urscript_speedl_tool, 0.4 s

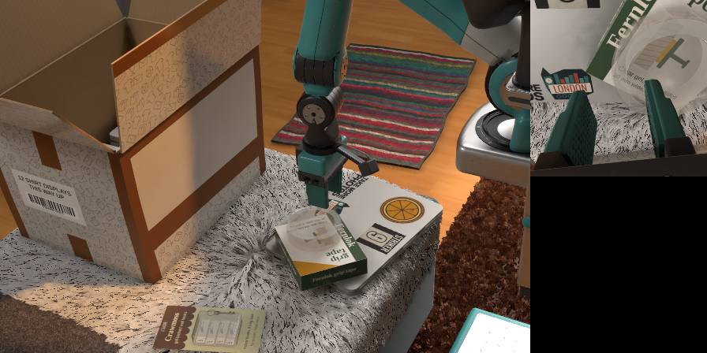R 39 871 1195, 0 100 0, -51 0 -86, 42. Camera 991, -5 57 82, 100 8 0

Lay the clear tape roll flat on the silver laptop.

speedl(in_tool([-0.001, 0.006, 0.083, 0.00, 0.00, 0.00]), a=5)
rq_move(141)
